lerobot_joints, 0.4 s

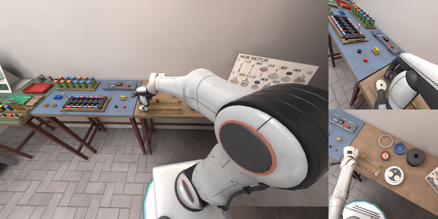R joints -16 -5 125 16 29 -25, 532 215 873, -6 16 -98, 95 33 0, 22, tips 24 36 155, 24 98 157, 9 62 105, -14 57 94, -31 55 84. Torso joints 352. Base. Head -9 49. Camera 18 145 1415, 65 -10 -75, -15 -99 0
{"j1.pos": -16.4, "j2.pos": -4.9, "j3.pos": 124.7, "j4.pos": 15.8, "j5.pos": 29.1, "j6.pos": -24.6, "grip.pos": 16, "thumb_x.pos": 23.7, "thumb_y.pos": 36.0, "thumb_z.pos": 154.6, "index_x.pos": 23.6, "index_y.pos": 97.6, "index_z.pos": 156.7, "middle_x.pos": 9.1, "middle_y.pos": 61.7, "middle_z.pos": 105.0, "ring_x.pos": -14.3, "ring_y.pos": 57.3, "ring_z.pos": 94.0, "little_x.pos": -30.7, "little_y.pos": 55.2, "little_z.pos": 84.3, "t1.pos": 351.6, "forward.pos": 0.0, "left.pos": 0.0, "turn_left.pos": 0.0, "pan.pos": -8.7, "tilt.pos": 48.8}

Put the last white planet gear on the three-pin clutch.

{"j1.pos": -16.5, "j2.pos": -3.2, "j3.pos": 125.2, "j4.pos": 18.4, "j5.pos": 26.7, "j6.pos": -26.1, "grip.pos": 17, "thumb_x.pos": 23.1, "thumb_y.pos": 35.5, "thumb_z.pos": 154.6, "index_x.pos": 23.5, "index_y.pos": 97.6, "index_z.pos": 156.6, "middle_x.pos": 9.1, "middle_y.pos": 61.7, "middle_z.pos": 105.1, "ring_x.pos": -14.4, "ring_y.pos": 57.4, "ring_z.pos": 93.3, "little_x.pos": -30.3, "little_y.pos": 55.1, "little_z.pos": 84.2, "t1.pos": 351.6, "forward.pos": 0.2, "left.pos": 0.0, "turn_left.pos": 0.0, "pan.pos": -8.6, "tilt.pos": 48.8}
